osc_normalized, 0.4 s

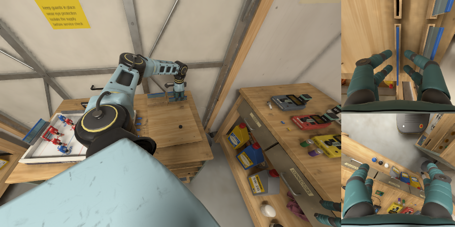R 358 -201 289, 0 0 -100, 0 100 0, 112, tips 19 -66 131, 19 66 131, -19 66 131, -19 -66 131. L 502 519 56, 0 0 -100, 45 89 0, 23, tips 19 19 131, 19 -20 131, -19 -20 131, -19 20 131. Base. Head 53 50. Camera 100 63 604, 38 52 -77, 80 -60 0

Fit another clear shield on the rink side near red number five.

[0.000, 0.000, 0.000, 0.000, 0.000, 0.000, -1.00, 0.000, 0.000, 0.000, 0.000, 0.000, 0.000, 0.000, 0.000, 0.000, 0.000, 0.000, 0.000, -0.004, 0.003, -0.003, -0.001, 0.006, 0.003, 0.69, 0.000, -0.032, 0.000, 0.000, 0.028, 0.000, 0.000, 0.024, 0.001, 0.000, -0.023, 0.001, 0.000, 0.000, 0.000, 0.000, 0.000]
